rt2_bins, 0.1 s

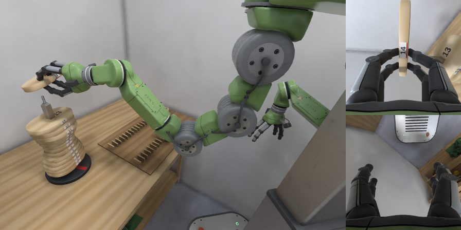R 260 -141 147, 0 0 -100, 0 100 0, 126, tips 18 -74 147, 18 74 147, -18 74 147, -18 -74 147. L 305 772 420, 33 92 -21, 6 -24 -97, 11, tips 18 14 145, 18 -14 146, -18 -14 146, -18 14 145. Base. Camera -273 480 637, 82 -20 -53, -19 -98 8

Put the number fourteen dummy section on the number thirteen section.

0 128 128 128 128 128 128 0 128 128 128 128 128 128 128 128 128 128 128 128 120 131 122 140 131 121 255 128 128 128 128 128 128 128 128 128 128 129 129 128 128 128
